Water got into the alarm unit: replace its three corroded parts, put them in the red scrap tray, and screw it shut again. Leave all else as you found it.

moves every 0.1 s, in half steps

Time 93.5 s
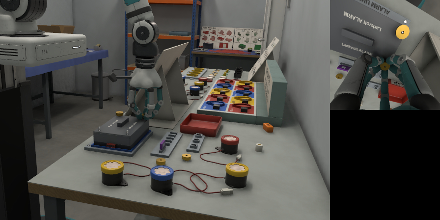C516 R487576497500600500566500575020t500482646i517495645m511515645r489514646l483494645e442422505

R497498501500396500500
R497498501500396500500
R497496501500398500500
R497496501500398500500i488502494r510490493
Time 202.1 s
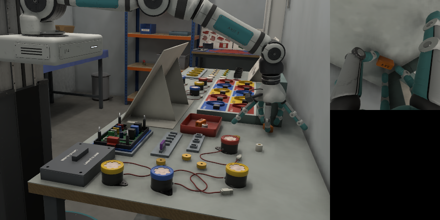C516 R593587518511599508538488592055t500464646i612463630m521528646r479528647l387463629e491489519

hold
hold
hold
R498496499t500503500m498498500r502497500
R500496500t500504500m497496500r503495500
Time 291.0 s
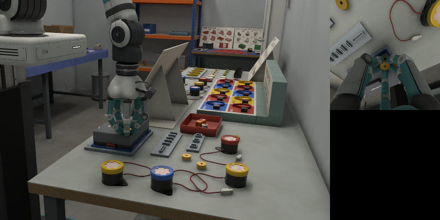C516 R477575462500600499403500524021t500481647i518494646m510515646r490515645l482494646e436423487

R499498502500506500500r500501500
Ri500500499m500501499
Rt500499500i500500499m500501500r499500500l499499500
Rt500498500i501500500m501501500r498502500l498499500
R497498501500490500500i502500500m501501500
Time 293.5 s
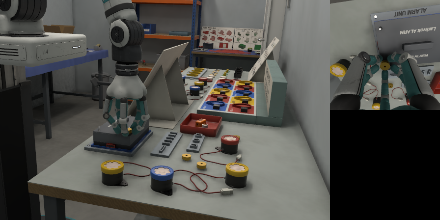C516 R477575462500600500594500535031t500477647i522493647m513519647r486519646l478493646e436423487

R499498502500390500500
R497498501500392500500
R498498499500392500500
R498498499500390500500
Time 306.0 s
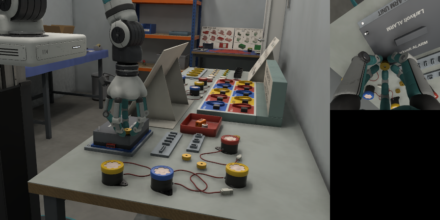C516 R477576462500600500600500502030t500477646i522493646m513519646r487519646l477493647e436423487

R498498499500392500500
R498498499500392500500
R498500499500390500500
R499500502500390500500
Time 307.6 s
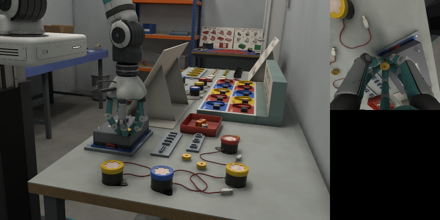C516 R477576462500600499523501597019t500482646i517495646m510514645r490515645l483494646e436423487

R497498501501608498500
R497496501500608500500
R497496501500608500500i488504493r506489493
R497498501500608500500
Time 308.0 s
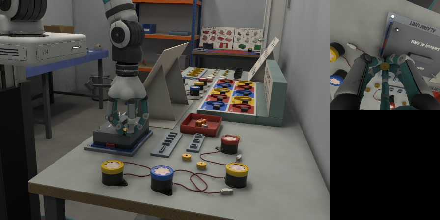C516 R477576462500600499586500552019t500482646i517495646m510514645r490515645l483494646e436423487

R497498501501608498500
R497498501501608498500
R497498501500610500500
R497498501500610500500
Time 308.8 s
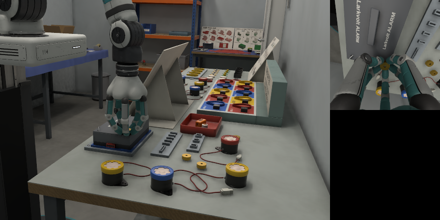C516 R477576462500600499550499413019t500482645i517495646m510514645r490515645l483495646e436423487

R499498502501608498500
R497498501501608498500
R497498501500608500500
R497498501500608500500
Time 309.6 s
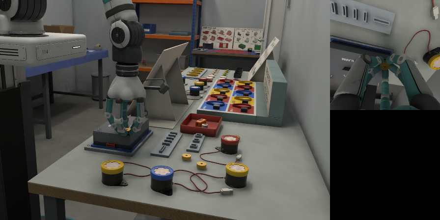C516 R477576462500600500412500452019t500482646i517494646m511513645r491515645l483495646e436423487

R499498502498608499500t500507497i490503495m492493495r503489495l512503494
R499496502498608499500t500508496i489504494m491492494r503488494l514502493
R499496502500594500500i488506493m490491493r503487493l514502492
R498498499501556498500t500507496i490506494m490493494r502488494l513500493
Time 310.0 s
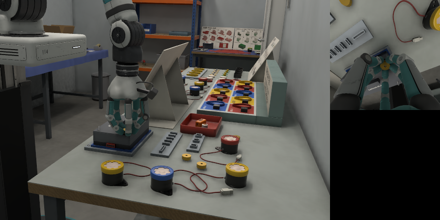C516 R477576462500600500402500520020t500482646i517492646m513512646r490514645l483497645e436423487

R498498499500522500500t500508496i489507493m488493493r503488494l514499493
R497496501500506500500
Rt500509496i489509493m486494493r504488494l515497493
hold
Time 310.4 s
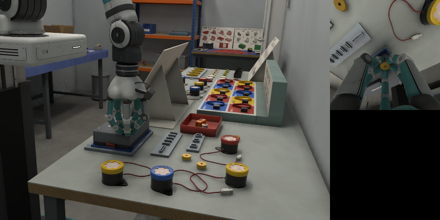C516 R477576462500600500403500525019t500482646i516492646m513512645r490514645l483497646e436423487

hold
Rt500505497i493506496m493495496r502493496l509499495
Rt500501499i499501499m499499499r501499499l502500499
Rt500499500i501500500m501500500r500501500l499500500
Rm500501500
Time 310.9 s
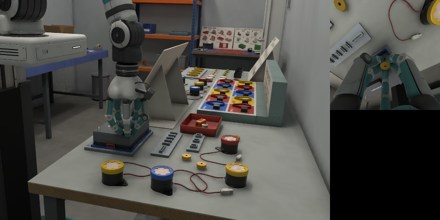C516 R477576462500600500403500525023t500480646i518491646m515513646r490515645l482497646e436423487

Rt500499500r499500500l499499500
Ri501500500m500501500r499501500
Rt500498500i502500500m500502500r498501500l498499500
Ri502500499m500502499
Rr499500500
Ri501501500m500502500r499501500l498498500
Rt500499500i502501501m500503501r499502501
Rr498502501
Rm500502501l499499501
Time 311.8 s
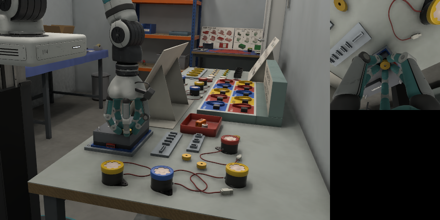C516 R477576462500600500403500525030t500477647i522492646m514518646r487518646l478494646e436423487

Rm500502501
hold
R500492500r500501500l500499500
R500474500
R506456499500486500500t500497500i503500500m501502500r498503500l498499500
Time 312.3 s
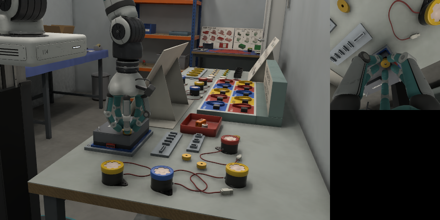C516 R477572462500600500403500524031t500477647i522492646m514519647r486519646l478493647e435422488

R521446495500454500500
R538452490500422500500m501502500l498499500
R551468486500404500500
R555482487500398500500
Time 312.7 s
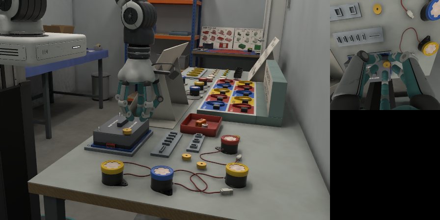C516 R486564460500600500406500467036t500474647i525492646m515521647r485521646l476492647e432419490

R552490488500396500500
R550494488500396500500
R547496489500396500500
R547498489500396500500
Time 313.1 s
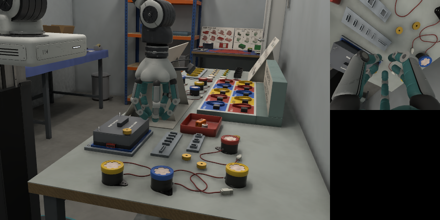C516 R497563457500600500455500411036t500474647i525492646m515521647r485521646l476492647e437423489

R547500489500396500500
R547502489500396500500
R547506489500394500500
R547510489500394500500
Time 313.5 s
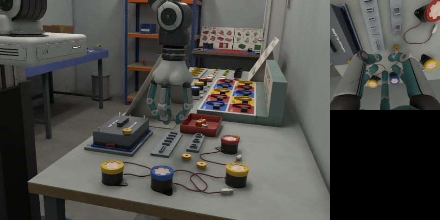C516 R507564455499600500530500405036t500474647i525492646m515521647r484521646l476492647e443428488

R547518489500396500500
R544526489500400500500
R536536491501410498500
R525540493501424498500
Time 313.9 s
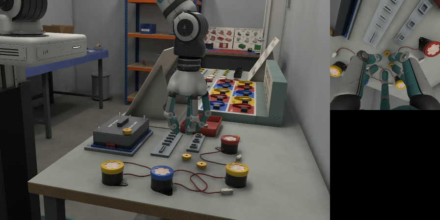C516 R516571453499600500584501446036t500474647i525492646m515521647r484521646l476492647e450435485

R512536496498446499500
R506526499498466499500
R500512500
hold
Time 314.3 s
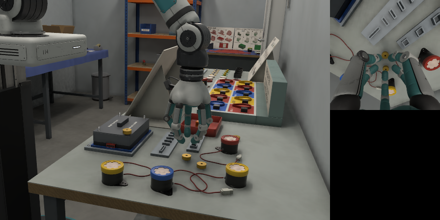C516 R518576452500600500594500466036t500474647i525492646m515521647r484521646l476492647e454440484

hold
hold
R500516500
R500536500
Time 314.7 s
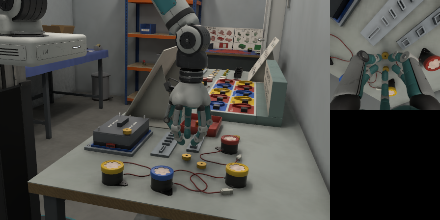C516 R518578452500600499594500465036t500474647i525492646m515521647r484521646l476492647e454440484

R499550502
R497552501
R497542501
R497528501
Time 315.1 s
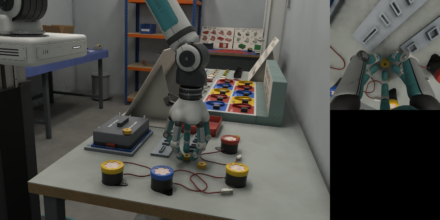C516 R518588452500600500594500465036t500474647i525492646m515521647r484521646l476492647e458447482

R497512501
R497504501
hold
hold
Rt500503500i497501500m498497500r502498500l504501500
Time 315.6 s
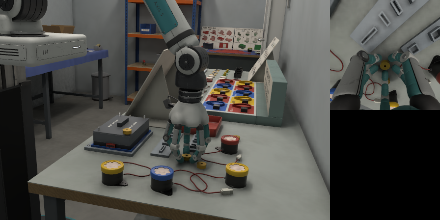C516 R518589453500600499594500465036t500474647i525492646m515521647r485521646l476492647e459448482

Rt500505500i495501500m497496500r504495500l505502500
Rt500505500m497496500r503496500l505502500
Rt500505500i495501500m497496500r503496500l505502500
Rt500505500i495502500m497496500r503496500l504502500
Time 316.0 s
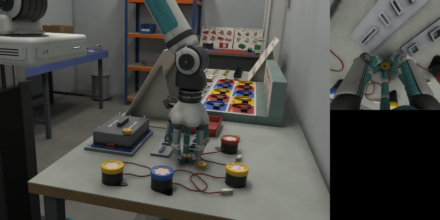C516 R518589453500600499594500465024t500480647i519493647m512516647r488517647l481494647e459448482

Rt500501499i498501499m498498499r501498499l503501499
Rt500504498i494502496m496494496r504495497l508502496
Rt500508496i488504493m493490493r507490494l513504493
Rt500510495i486505492m491488492r508489492l515505491
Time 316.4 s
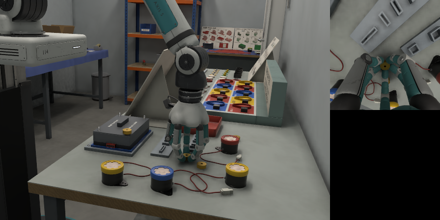C516 R518589453500600499594500465020t500482646i517494646m511515646r490515646l483494646e459448482

hold
hold
Rm492488493r507490494
hold
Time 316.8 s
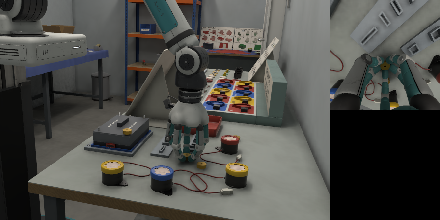C516 R518589453500600499594500465019t500483646i517494646m510515646r490515645l484494646e459448482

hold
R498478499
R495458504500494500500
R475440522500466500500
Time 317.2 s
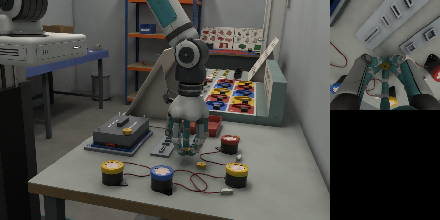C516 R517584453500600499595500469019t500483646i517494646m510515646r490515645l484494646e457445482

R452432545500436500500
R436438561500410500500
R429450568500394500500l513506492
R431462569501388503500
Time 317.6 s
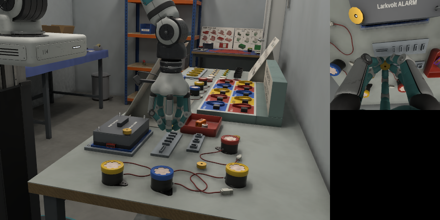C516 R504572466501600499593499536019t500483646i517494646m511515646r490515645l484495646e447430490

R434468564501388503500
R436474561501388503500
R435474559502388501500m492488492r506489493
R436474561500388500500
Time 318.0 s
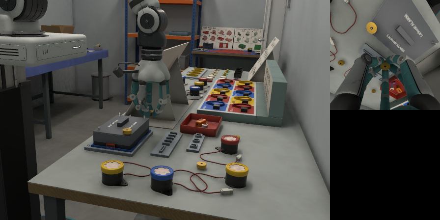C516 R490566479500600500537500593019t500483646i517494646m511515646r490515645l484495646e438420498

R434476561500388500500
R431478564501388503500
R427480567501390503500
R428486569500398500500
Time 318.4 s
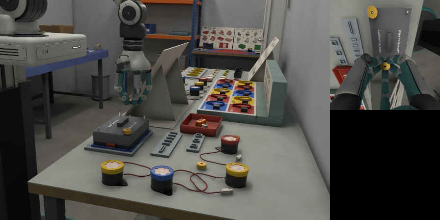C516 R476562494500600499458501591019t500483646i517494646m511514646r490515645l484495646e427413505

R430496566500414500500
R447510549502440501500
R469518527502464501500
R486514510502484501500
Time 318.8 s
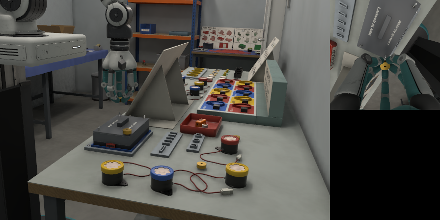C516 R467564503500600499426501567019t500483646i517494646m511514646r490515645l484495646e422410510

hold
hold
hold
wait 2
R499500497
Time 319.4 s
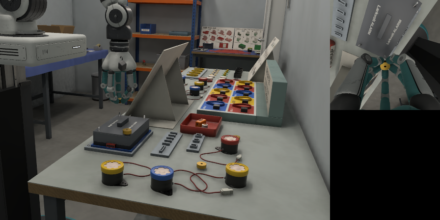C516 R466565503500600500426500567019t500483646i517494646m511514646r490515645l484495646e422410510

hold
hold
hold
R498514499
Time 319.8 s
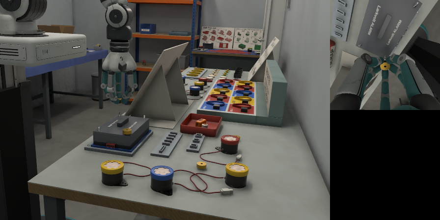C516 R467565503500600500426500567019t500483646i517494646m511514646r490515645l484495646e423411510

R498530499
R499534497
R499526497m493487492r505489494l513505492
R498518499
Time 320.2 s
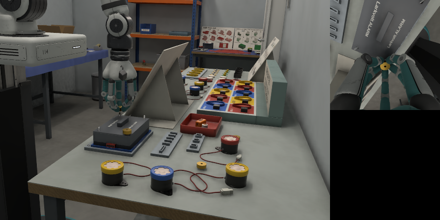C516 R467572503500600500426500567019t500483646i517494646m511514646r490514645l484495646e430414509

R498510499
R498504499
R499500497
R500500500
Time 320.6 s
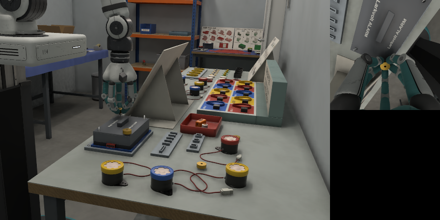C516 R467573502500600500426500567019t500483646i517494646m511514646r490514645l484495646e432415508

R499500502
R494500501
hold
R494500498
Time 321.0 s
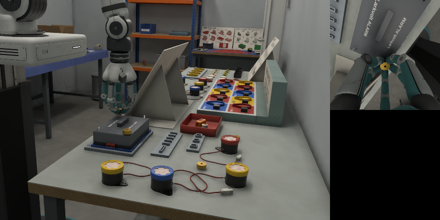C516 R467573503500600500426500567019t500483646i517494646m511514646r490514645l484495646e432415508

R496500495
hold
R501498496
R501498498
